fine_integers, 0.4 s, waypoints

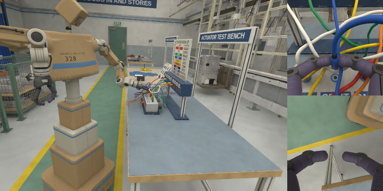R 298 -362 240, -1 0 -100, -29 96 0, 22, tips 0 -20 130, 0 19 131. L 423 516 139, 78 55 -30, 58 -81 4, 7, tips 0 11 129, 0 -12 130. Base. Camera 1059 -750 550, -47 83 -32, 86 51 5
29791,-36209,24023,4628,-30983,-5,2242,0,-1990,13013,0,1912,13063,42253,51569,13903,-21682,-7321,-16171,666,0,1135,12860,0,-1192,12997,0,0,0

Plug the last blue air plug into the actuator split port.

29832,-36174,24033,4628,-30982,24,2222,0,-2008,13006,0,1897,13064,42181,51446,13340,-21628,-7298,-16100,0,0,27,12198,0,730,11706,0,-2,-3
